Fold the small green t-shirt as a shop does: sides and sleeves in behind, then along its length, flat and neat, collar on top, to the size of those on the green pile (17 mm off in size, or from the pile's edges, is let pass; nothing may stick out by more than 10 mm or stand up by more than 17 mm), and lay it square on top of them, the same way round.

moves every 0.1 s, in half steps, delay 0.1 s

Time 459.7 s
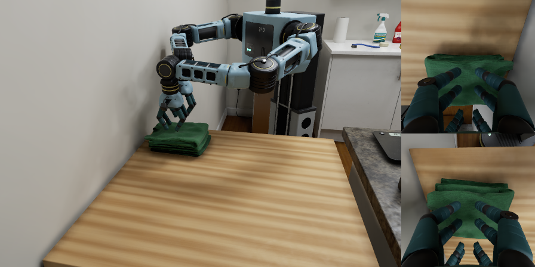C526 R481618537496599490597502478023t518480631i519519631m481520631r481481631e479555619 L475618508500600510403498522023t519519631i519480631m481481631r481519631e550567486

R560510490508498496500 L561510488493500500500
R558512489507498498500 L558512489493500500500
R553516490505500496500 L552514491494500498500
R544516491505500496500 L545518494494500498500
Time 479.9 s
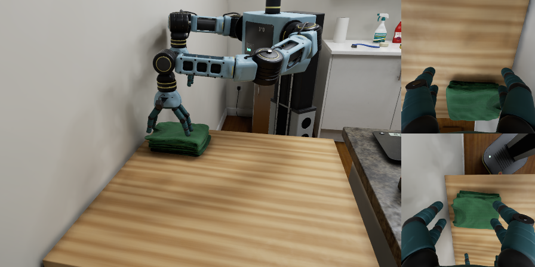C526 R476586551493600503597507478090t518447631i519553631m481553631r481447632e478539626 L473609480500600500403500522112t519566631i519434631m481434631r481566631e549559484

R506456502499500502500t500495500i500506500m500506500r500494500
R508458503t500493500i500507500m500507500r500493500
R506462502500500503500t500495500i500506500m500506500r500494500
R506466502t500494500i500507500m500507500r500493500
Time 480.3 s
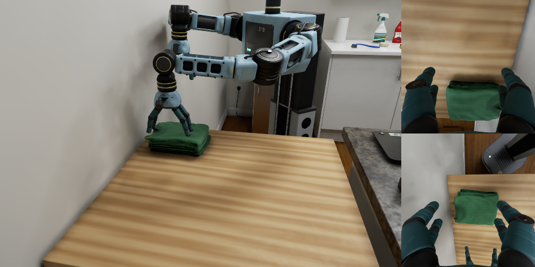C526 R477579551493600502597508478105t518439631i519560631m481560631r481440632e478536626 L472609480500600500403500522112t519566631i519434631m481434631r481566631e549559484

R506472502
R504480501
hold
hold
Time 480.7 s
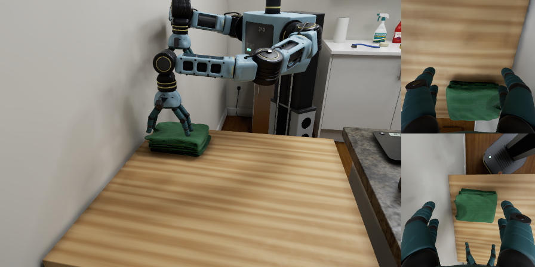C526 R477575551492600502597509478112t518434631i519566631m481566631r481434631e479534625 L473609480500600500403500522112t519566631i519434631m481434631r481566631e549559484

hold
hold
hold
hold
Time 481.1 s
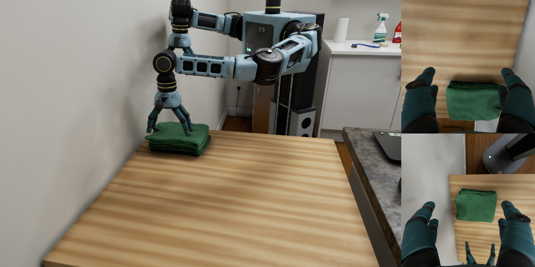C526 R477575551492600502597509478112t518434631i519566631m481566631r481434631e479534625 L472609480500600500403500522112t519566631i519434631m481434631r481566631e549559484

hold
hold
hold
hold
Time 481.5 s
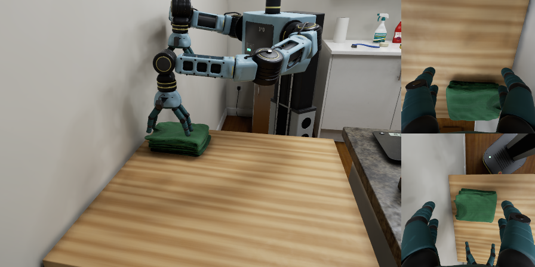C526 R477575551492600502597509478112t518434631i519566631m481566631r481434631e479534625 L473609480500600500403500522112t519566631i519434631m481434631r481566631e549559484

done
